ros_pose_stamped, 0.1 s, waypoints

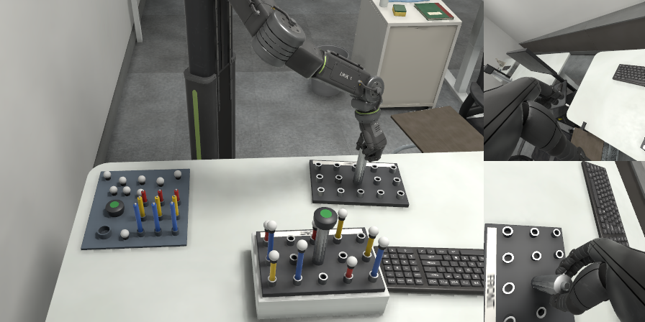R 515 -227 125, -32 12 -94, 88 -33 -35, 23, tips 10 20 105, 20 55 105, 5 56 105, -8 34 48, -18 35 43. L 564 -68 613, 0 0 -100, -100 0 0, 81, tips 13 10 103, 18 -89 104, 3 -90 105, -11 -90 102, -24 -88 86. Base. Camera 677 -1301 957, -35 68 -64, 89 46 1
right_pose: {position: {x: 0.5155, y: -0.2266, z: 0.1254}, orientation: {x: -0.808, y: -0.562, z: 0.100, w: 0.144}}
right_gripper: {position: 0.0227}
right_thumb: {thumb_x: 0.0097, thumb_y: 0.0202, thumb_z: 0.1045}
right_index: {index_x: 0.0198, index_y: 0.0554, index_z: 0.1050}
right_middle: {middle_x: 0.0050, middle_y: 0.0556, middle_z: 0.1052}
right_ring: {ring_x: -0.0079, ring_y: 0.0342, ring_z: 0.0477}
right_little: {little_x: -0.0182, little_y: 0.0349, little_z: 0.0428}
left_pose: {position: {x: 0.5639, y: -0.0681, z: 0.6133}, orientation: {x: -0.707, y: 0.707, z: 0.002, w: 0.000}}
left_gripper: {position: 0.0806}
left_thumb: {thumb_x: 0.0126, thumb_y: 0.0103, thumb_z: 0.1033}
left_index: {index_x: 0.0178, index_y: -0.0891, index_z: 0.1042}
left_middle: {middle_x: 0.0033, middle_y: -0.0895, middle_z: 0.1052}
left_ring: {ring_x: -0.0106, ring_y: -0.0901, ring_z: 0.1021}
left_little: {little_x: -0.0236, little_y: -0.0879, little_z: 0.0857}
base: {forward: 0.0000, left: 0.0000, turn_left: 0.000}

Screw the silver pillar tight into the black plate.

right_pose: {position: {x: 0.5172, y: -0.2257, z: 0.1274}, orientation: {x: -0.960, y: -0.223, z: 0.042, w: 0.167}}
right_gripper: {position: 0.0078}
right_thumb: {thumb_x: 0.0131, thumb_y: 0.0312, thumb_z: 0.1020}
right_index: {index_x: 0.0193, index_y: 0.0517, index_z: 0.1040}
right_middle: {middle_x: 0.0050, middle_y: 0.0507, middle_z: 0.1037}
right_ring: {ring_x: -0.0079, ring_y: 0.0344, ring_z: 0.0476}
right_little: {little_x: -0.0180, little_y: 0.0350, little_z: 0.0426}
left_pose: {position: {x: 0.5646, y: -0.0668, z: 0.6136}, orientation: {x: -0.707, y: 0.707, z: 0.001, w: 0.000}}
base: {forward: 0.0001, left: -0.0002, turn_left: 0.001}
